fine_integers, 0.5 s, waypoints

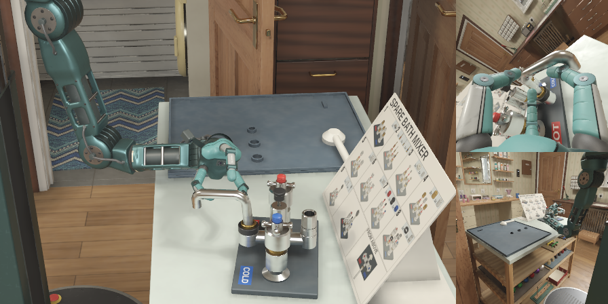R 469 -318 146, 18 -98 -8, -22 4 -97, 47, tips 0 -30 152, 32 19 151, -24 14 152. Base. Camera 468 -1632 956, 0 88 -48, 100 -1 -1
46930,-31847,14599,4495,-22496,21100,4684,0,-3048,15228,3238,1869,15099,-2364,1365,15203,0,0,0

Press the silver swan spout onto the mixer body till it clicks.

47550,-31877,15453,7086,-18272,17116,4084,0,-2806,15222,2528,1456,15286,-2438,1450,15282,-3,0,4
